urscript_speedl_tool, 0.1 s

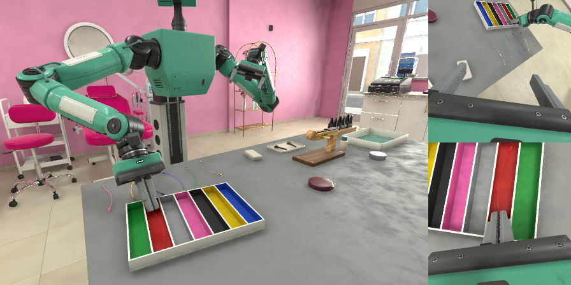R -153 291 452, 37 81 -45, -78 1 -62, 3. L 128 30 933, -36 58 -73, -93 -29 23, 110. Camera 313, -1 29 96, 100 2 0

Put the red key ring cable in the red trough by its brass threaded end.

speedl(in_tool([0.000, 0.000, 0.000, 0.00, 0.00, 0.00]), a=5) # right
rq_move(255) # right
speedl(in_tool([0.000, 0.000, 0.000, 0.00, 0.00, 0.00]), a=5) # left
rq_move(0) # left
